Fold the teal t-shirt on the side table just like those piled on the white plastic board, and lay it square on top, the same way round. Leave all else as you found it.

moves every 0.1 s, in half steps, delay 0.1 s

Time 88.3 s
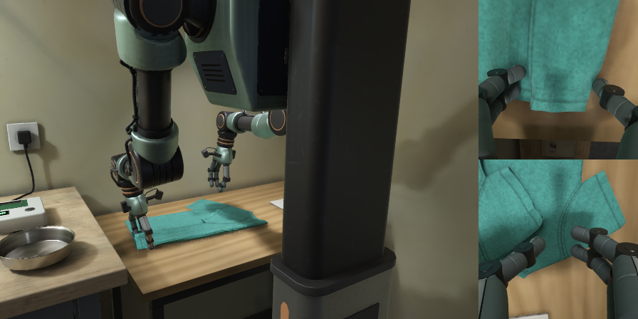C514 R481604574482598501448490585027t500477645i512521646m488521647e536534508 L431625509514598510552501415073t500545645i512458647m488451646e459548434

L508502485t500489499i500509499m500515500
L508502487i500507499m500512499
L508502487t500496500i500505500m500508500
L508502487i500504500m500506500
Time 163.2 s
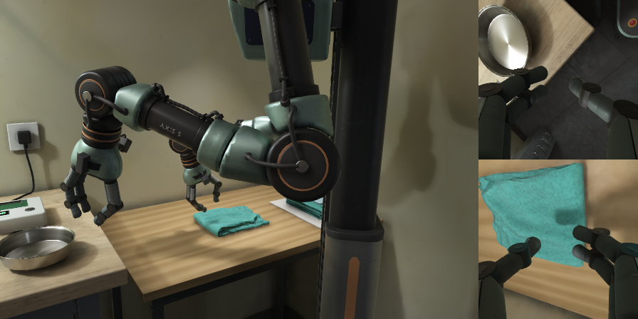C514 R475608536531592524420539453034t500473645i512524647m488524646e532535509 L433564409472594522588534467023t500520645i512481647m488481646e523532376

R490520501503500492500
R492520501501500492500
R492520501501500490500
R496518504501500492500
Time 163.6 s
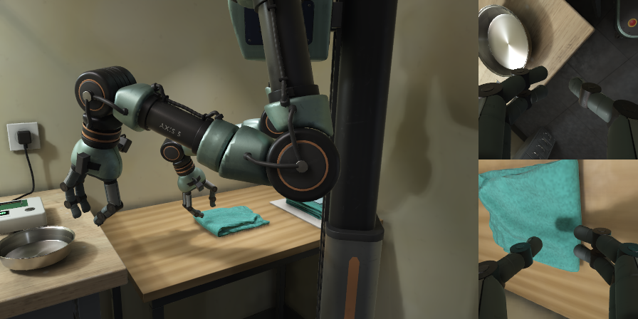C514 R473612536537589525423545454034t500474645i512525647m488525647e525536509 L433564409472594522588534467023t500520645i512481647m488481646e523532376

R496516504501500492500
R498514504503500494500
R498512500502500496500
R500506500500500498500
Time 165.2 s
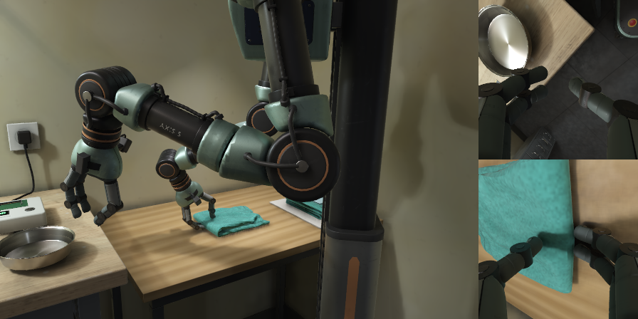C514 R474622537542587526426550455034t500474645i512525647m488525647e518535510 L433564409472594522588534467023t500520645i512481647m488481646e523532376

hold
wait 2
R504500500t500504500i500495500m500496500
R506502503t500505500m500495500
R506504503t500505500i500495500m500495500
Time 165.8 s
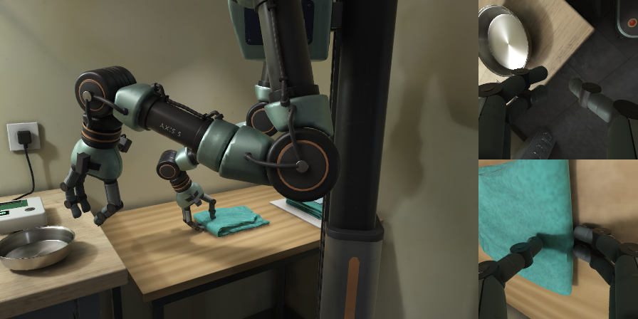C514 R474623537542587526426550455030t500476645i512523647m488523647e519535510 L433564409472594522588534467023t500520645i512481647m488481646e523532376

R506502503t500505500i500495500m500495500
R506502503t500505500i500495500m500495500
R506502503t500505500i500495500m500495500
R506504503t500505500i500494500m500495500
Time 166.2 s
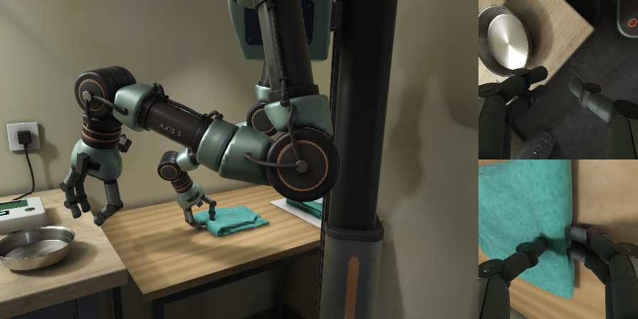C514 R475624538542587526426550455018t500482645i512517647m488517647e519535511 L433564409472594522588534467023t500520645i512481647m488481646e523532376

R506502503t500505500i500494500m500495500
R506502503t500505500i500494500m500495500
R506502503t500505500i500494500m500495500
Rt500505500i500494500m500494500
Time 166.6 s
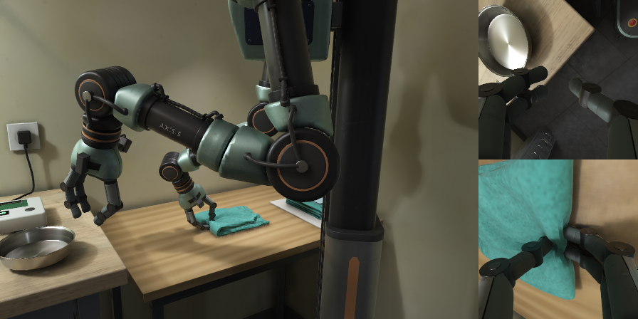C514 R475624538542587526426550455008t500487646i512512647m488512647e519535511 L433564409472594522588534467023t500520645i512481647m488481646e523532376

R504500500t500506499i500493499m500494499
Rt500507499i500492499m500494499
Rt500502499i500492499m500493499
Ri500497498
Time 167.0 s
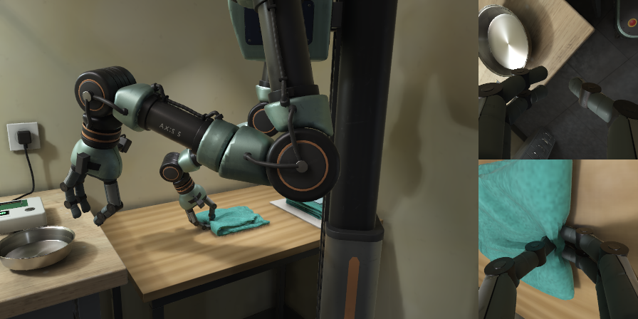C514 R476625538542587526426550455003t500489647i512509648m488508647e519535511 L433564409472594522588534467023t500520645i512481647m488481646e523532376

Ri500497498m500493499
Rt500509497i500492497m500495498
Rt500520491i500483493m500487493
Rt500529484i500476488m500480488
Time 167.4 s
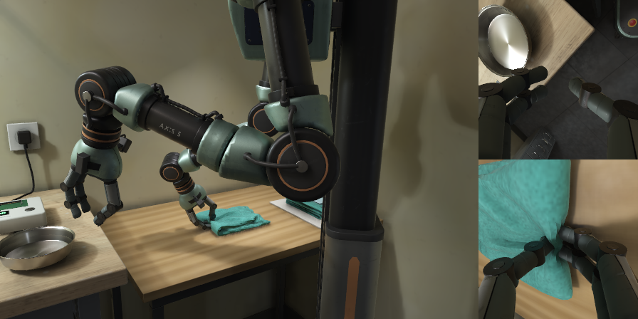C514 R476625538542587526426550455000t500489646i512506648m488505647e519535511 L433564409472594522588534467023t500520645i512481647m488481646e523532376

Rt500530481i500474486m500478487
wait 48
R504488500
R504478500498500502500
R504472500498500504500
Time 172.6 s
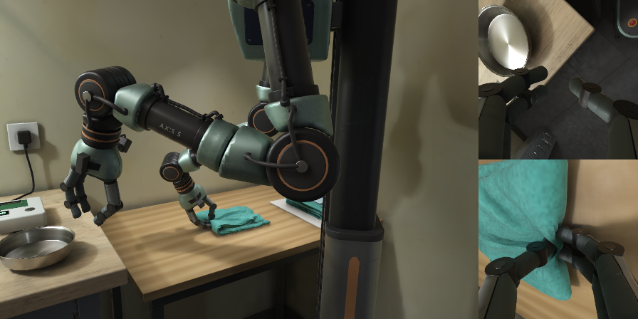C514 R476623538542587526426550455000t500491645i512505647m488504647e521535511 L433564409472594522588534467023t500520645i512481647m488481646e523532376

R504468502497500506500
R502464502497500506500
R502462500498500504500
R502462500498500504500
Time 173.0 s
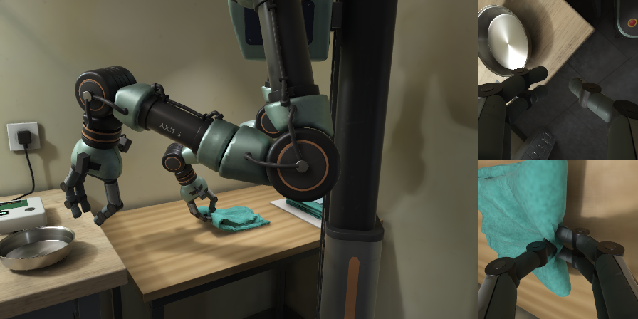C514 R476617539539589524424546453000t500491645i512505647m488504647e526536511 L433564409472594522588534467023t500520645i512481647m488481646e523532376

R504462500495500506500
R502460500495500509500
R502458500495500509500
R502458500495500511500
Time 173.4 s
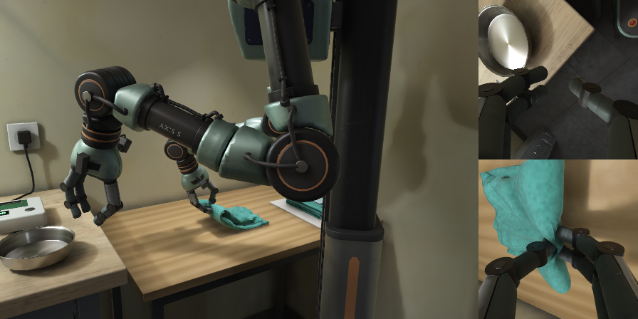C514 R476610539535591522423542452000t500491645i512505647m488504647e531535512 L433564409472594522588534467023t500520645i512481647m488481646e523532376

R502460500493500511500
R500460500493500511500
R500460500493500511500
R500460500493500511500
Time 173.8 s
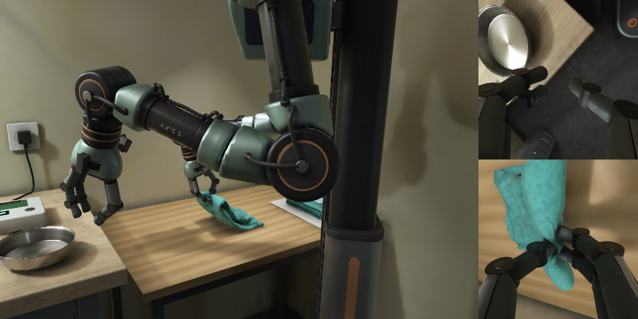C514 R476601539527595517419532450000t500491645i512505647m488504647e539534517 L433564409472594522588534467023t500520645i512481647m488481646e523532376

R500462500493500511500
R500474498
Ri500475486
hold
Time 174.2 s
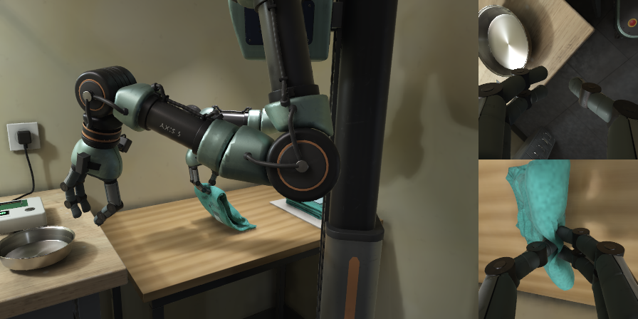C514 R475595538521597513418525449000t500491645i512505647m488504647e542533520 L433564409472594522588534467023t500520645i512481647m488481646e523532376

hold
hold
hold
hold
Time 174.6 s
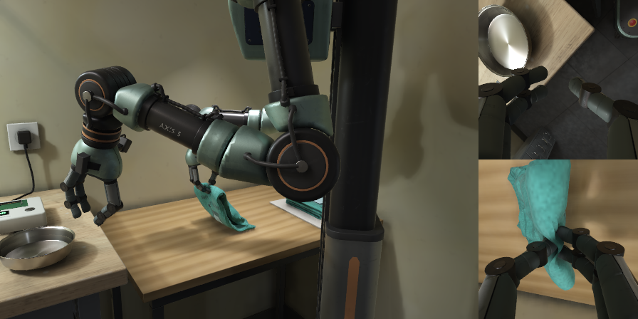C514 R475595538521597513418525449000t500491645i512505647m488504647e542533520 L433564409472594522588534467023t500520645i512481647m488481646e523532376

R500482500497500506500
R498466500495500509500
R496456500493500511500
R496456498493500511500t500528483
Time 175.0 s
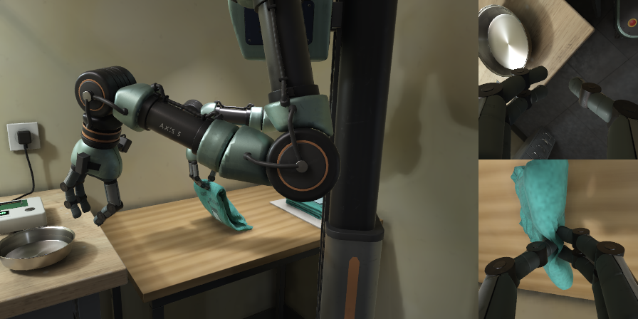C514 R475590538517598511417520448000t500491645i512505647m488504647e543533522 L433564409472594522588534467023t500520645i512481647m488481646e523532376

R494458497493500511500
R492458497493500509500
R488458497493500509500
R487460494495502509500
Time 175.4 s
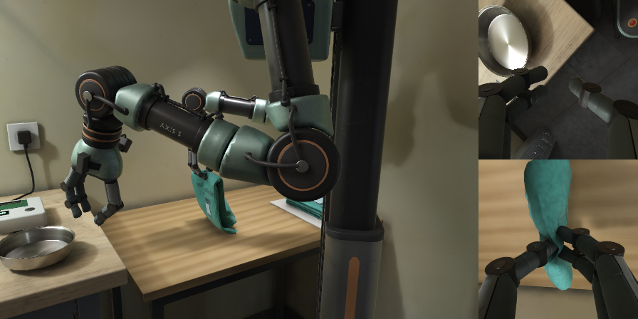C514 R472581537509599505415510448000t500491645i512505648m488504647e546530531 L433564409472594522588534467023t500520645i512481647m488481646e523532376

R485462494495500509500
R485462494495500507500
R485464494
R483466492498500504500
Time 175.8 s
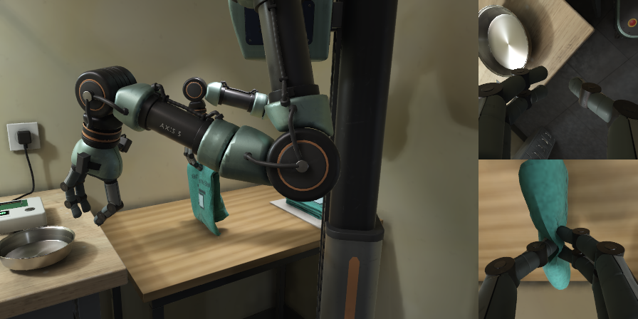C514 R469573536504600502415504448000t500491645i512505648m488504647e545529535 L433564409472594522588534467023t500520645i512481647m488481646e523532376

R483470492498500504500
R483472494497500506500
R485474494
R489478495498500504500
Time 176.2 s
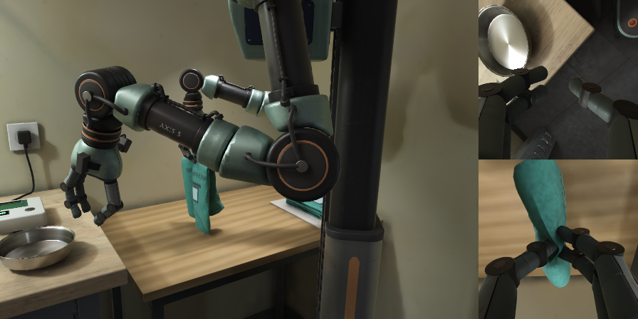C514 R465568535501600501415501448000t500491645i512505648m488504647e542529536 L433564409472594522588534467023t500520645i512481647m488481646e523532376

R494486495
hold
hold
hold
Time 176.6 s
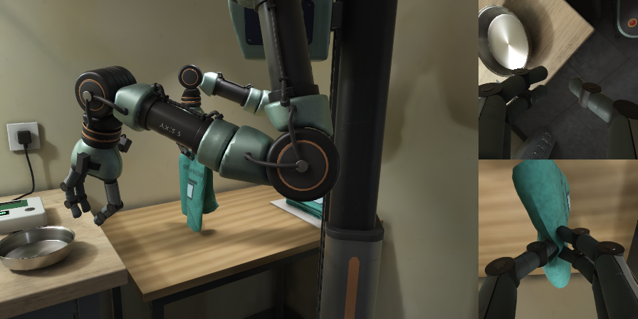C514 R464566535500600500415500447000t500491645i512505648m488504647e541529537 L433564409472594522588534467023t500520645i512481647m488481646e523532376

hold
hold
hold
hold
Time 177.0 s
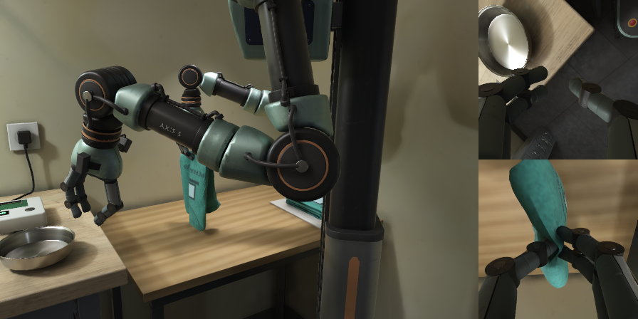C514 R464567535500600500415500447000t500491645i512505648m488504647e541529537 L433564409472594522588534467023t500520645i512481647m488481646e523532376

hold
hold
hold
hold
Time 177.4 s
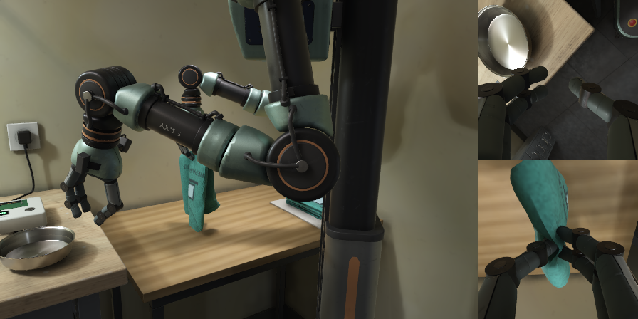C514 R464567535500600500415500447000t500491645i512505648m488504647e541529537 L433564409472594522588534467023t500520645i512481647m488481646e523532376

hold
hold
hold
hold
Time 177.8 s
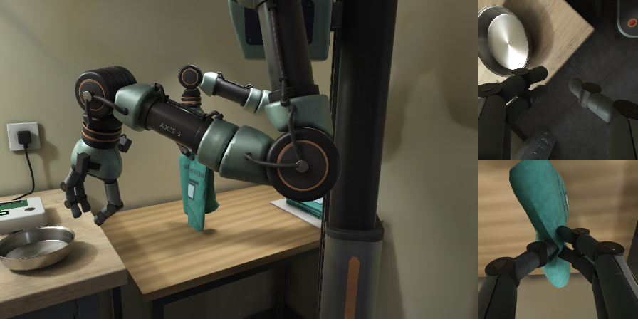C514 R464567535500600500415500447000t500491645i512505648m488504647e541529537 L433564409472594522588534467023t500520645i512481647m488481646e523532376

hold
hold
hold
hold
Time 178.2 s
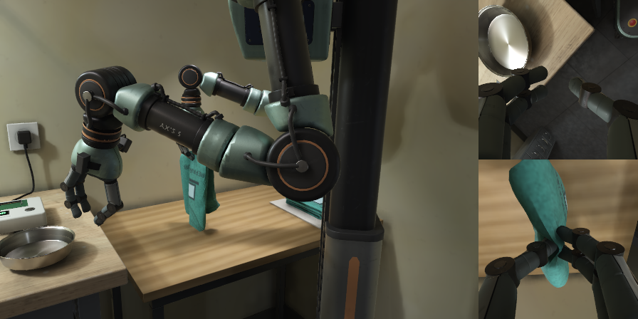C514 R464567535500600500415500448000t500491645i512505648m488504647e541529537 L433564409472594522588534467023t500520645i512481647m488481646e523532376

hold
hold
hold
hold
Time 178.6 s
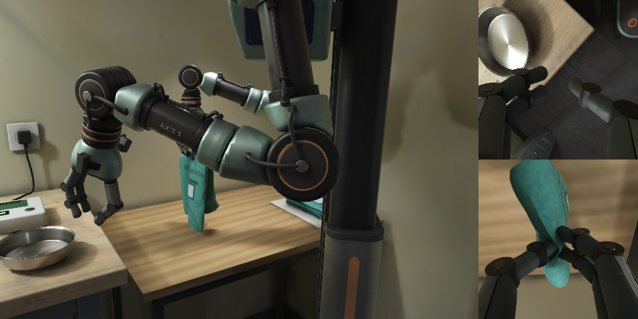C514 R464567535500600500415500448000t500491645i512505648m488504647e541529537 L433564409472594522588534467023t500520645i512481647m488481646e523532376

hold
hold
hold
hold
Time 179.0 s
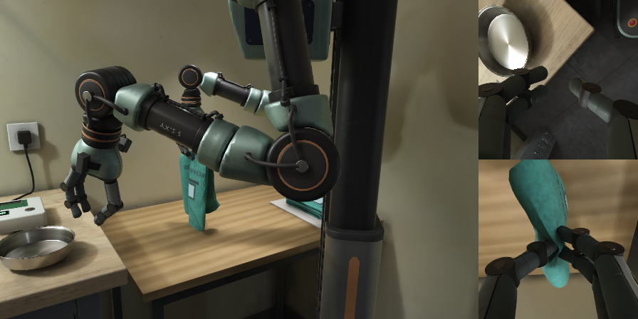C514 R464567535500600500415500448000t500491645i512505648m488504647e541529537 L433564409472594522588534467023t500520645i512481647m488481646e523532376

hold
hold
hold
R504492502498500504500
R506486505495500507500
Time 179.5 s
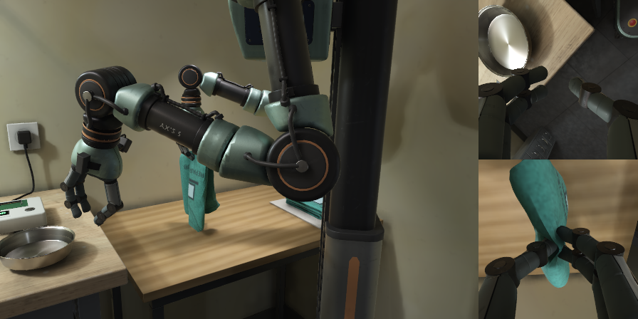C514 R464566534500600499415499448000t500491645i512505648m488504647e541529538 L433564409472594522588534467023t500520645i512481647m488481646e523532376

R507482509494500513500
R511482509492500515500
R511480509490500515500
R511480505490500515500
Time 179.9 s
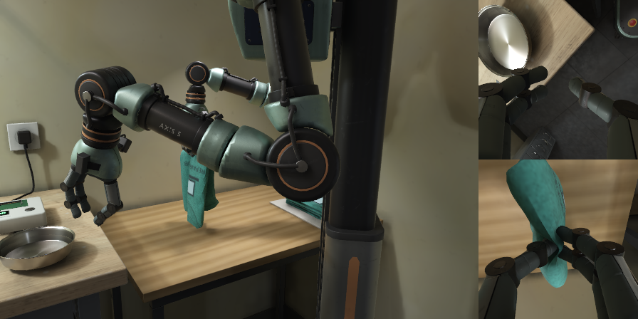C514 R465564536492600496415491448000t500491645i512505648m488504647e546522549 L433564409472594522588534467023t500520645i512481647m488481646e523532376

R507482505490500513500
R506484501493500511500
R504490500
hold
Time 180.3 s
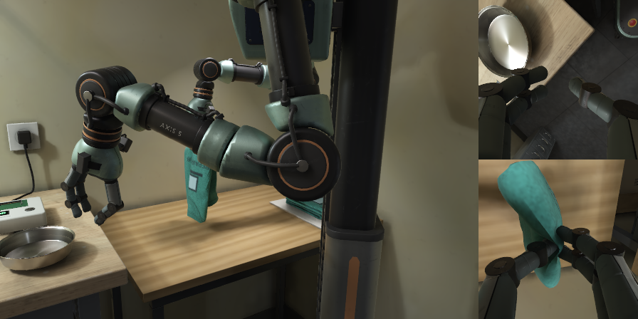C514 R466560537483598490417480449000t500491645i512505648m488504647e551502570 L433564409472594522588534467023t500520645i512481647m488481646e523532376

hold
hold
hold
hold
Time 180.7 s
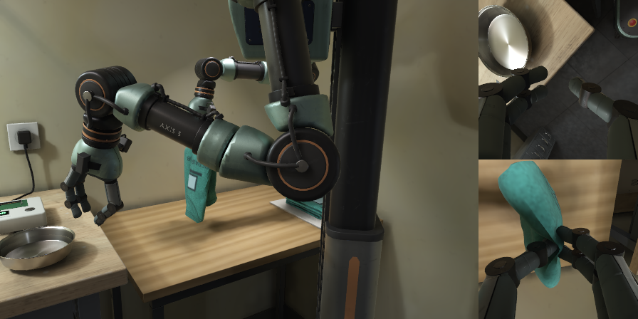C514 R466560537483598489417480449000t500491645i512505648m488504647e551502570 L433564409472594522588534467023t500520645i512481647m488481646e523532376

R500496498
hold
hold
R502498498
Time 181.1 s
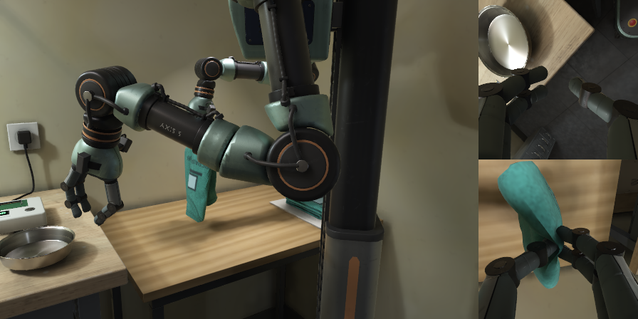C514 R466560537483598489417480449000t500491645i512505648m488504647e551502570 L433564409472594522588534467023t500520645i512481647m488481646e523532376

hold
hold
hold
hold
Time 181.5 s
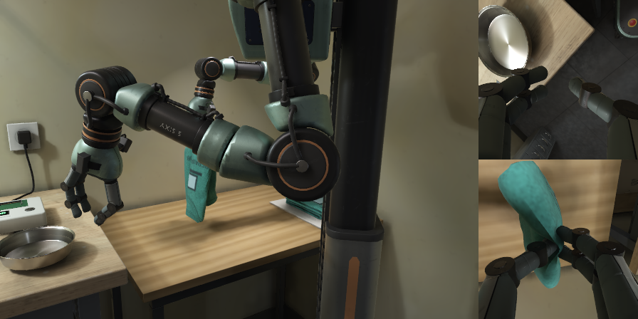C514 R466560537483598489417480449000t500491645i512505648m488504647e551502570 L433564409472594522588534467023t500520645i512481647m488481646e523532376

B499499493
B495497478
B490495461
B487494450
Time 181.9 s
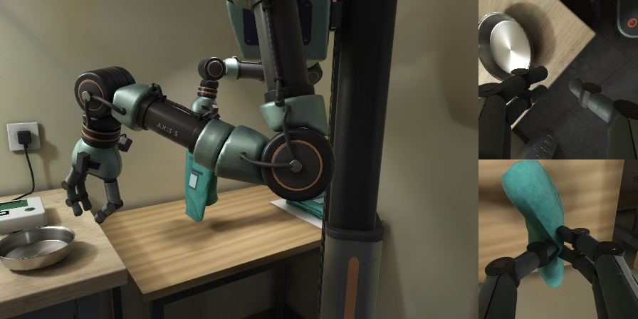C514 R470560540482598490415480452000t500491645i512505648m488504647e555502570 L433565413473594523587534463023t500520645i512481647m488481646e522532376

B488494451
B491495463
B496497481
R493498495500500500500 B499500495
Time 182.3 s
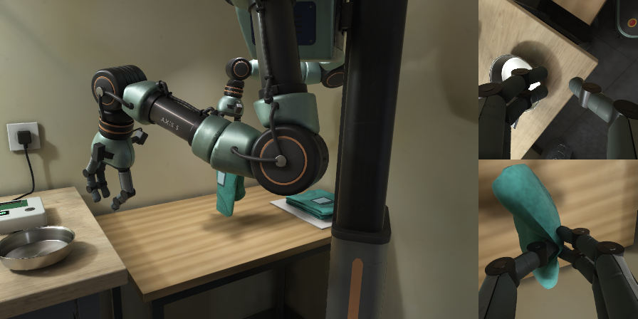C514 R489560549481598492410479463000t500491645i512505648m488504647e577502567 L436564428476594526581534453023t500520645i512481647m488481646e518532380

B501501499
B500500497
B499499495
B498499493
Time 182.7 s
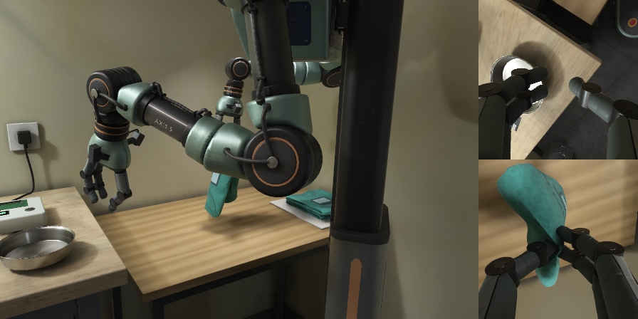C514 R488560548481598492409480463000t500491645i512505648m488504647e578502567 L434565428477594526581534452023t500520645i512481647m488481646e517532380

B497499491
B497498490
B497498489
B497498488
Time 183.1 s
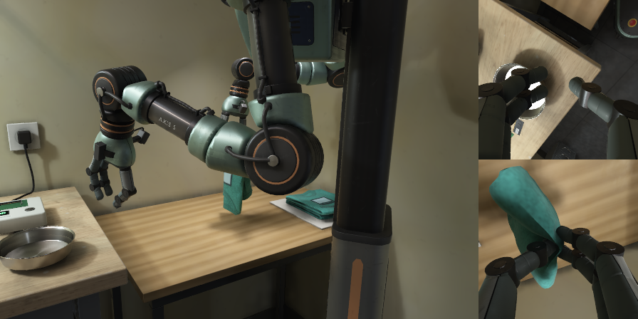C514 R493560550480598493408479466000t500491645i512505648m488504647e582501566 L435564431477594527580534450023t500520645i512481647m488481646e517532381

B497498486
B497498485
B497498484
B496498484
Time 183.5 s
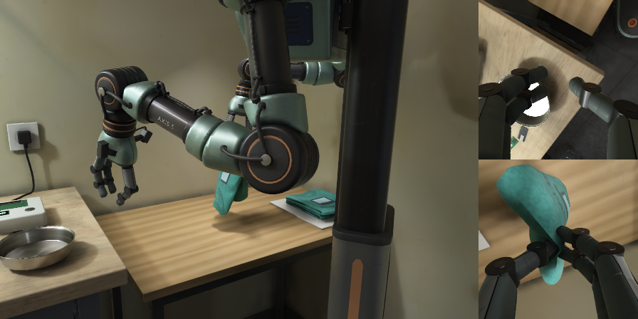C514 R498560552480598494407479469000t500491645i512505648m488504647e587501565 L436564436478594527578534447023t500520645i512481647m488481646e515532382

B496498483
B496498482
B496498482
B495497481
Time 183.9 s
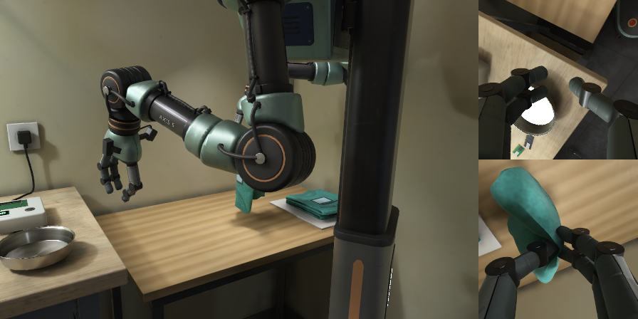C514 R506560555480598495406479475000t500491645i512505648m488504647e597501562 L437564442480594529575534443023t500520645i512481647m488481646e513532384

B495497481
B495498481
B496498482
B496498482
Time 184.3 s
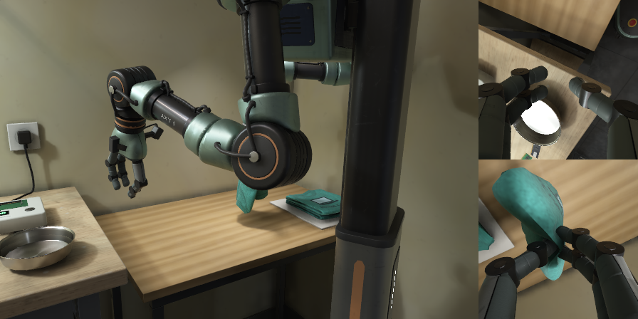C514 R513560557480598496404479479000t500491645i512505648m488504647e603501560 L439564447481594530572534439023t500520645i512481647m488481646e513532385

B496497482
B496498483
B496498484
B496498484
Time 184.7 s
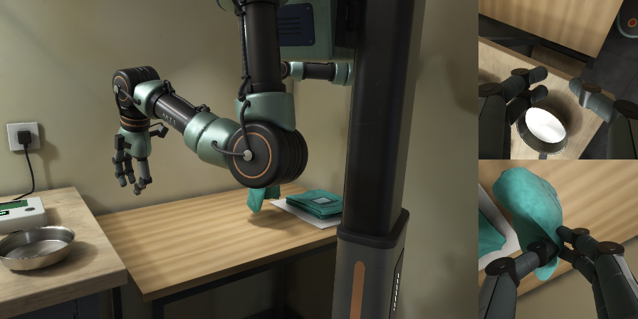C514 R521560558479598497403479485000t500491645i512505648m488504647e612501556 L441564453483594531568534435023t500520645i512481647m488481646e511532387

B496498485
B497498487
B497498488
B498498488
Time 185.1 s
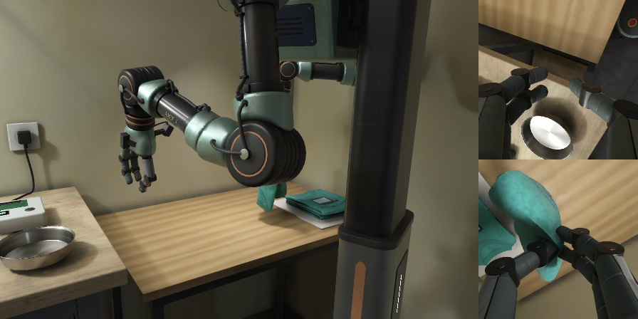C514 R527560559479598498403479488000t500491645i512505648m488504647e618501554 L443564457484594531566534433023t500520645i512481647m488481646e510532389

B498499490
B498499492
B498499493
B499499494
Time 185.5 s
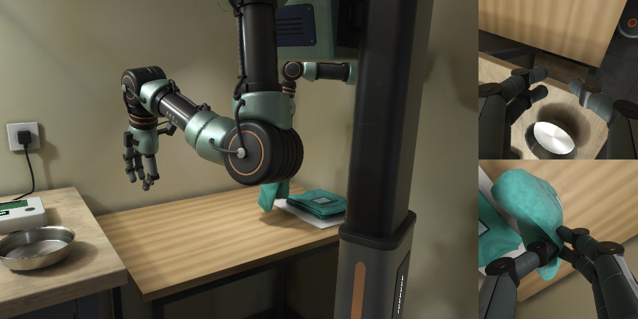C514 R530560560479598498403479491000t500491645i512505648m488504647e621501552 L444564460485594532564534431023t500520645i512481647m488481646e510532390

B499500496
hold
hold
hold
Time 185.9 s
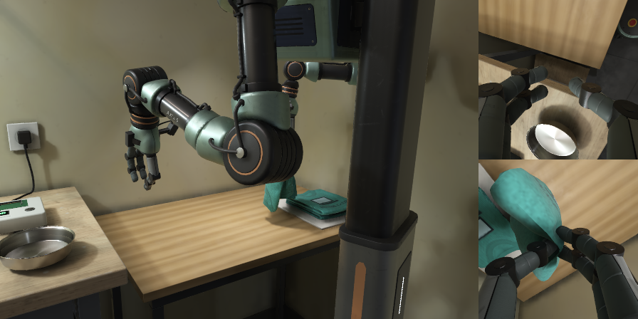C514 R532560560479598498403479492000t500491645i512505648m488504647e622501551 L445564460485594532563534430023t500520645i512481647m488481646e509532390

hold
hold
hold
hold
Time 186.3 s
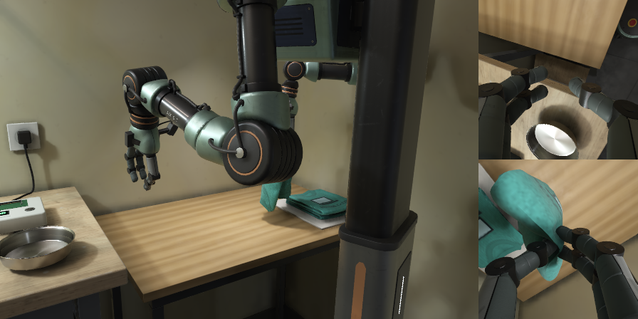C514 R531560560479598498403479492000t500491645i512505648m488504647e622501551 L444564460485594532563534430023t500520645i512481647m488481646e509532390

hold
hold
hold
hold
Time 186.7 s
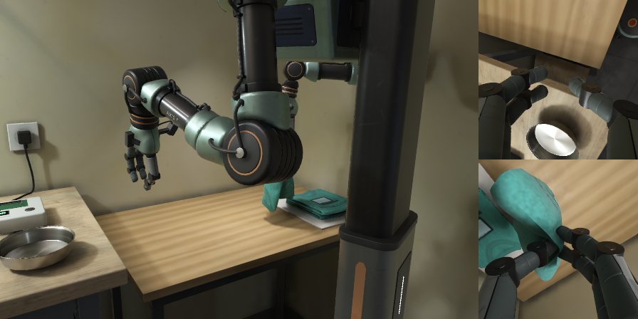C514 R531560560479598498403479492000t500491645i512505648m488504647e622501551 L444564460485594532563534430023t500520645i512481647m488481646e509532390

hold
hold
hold
hold
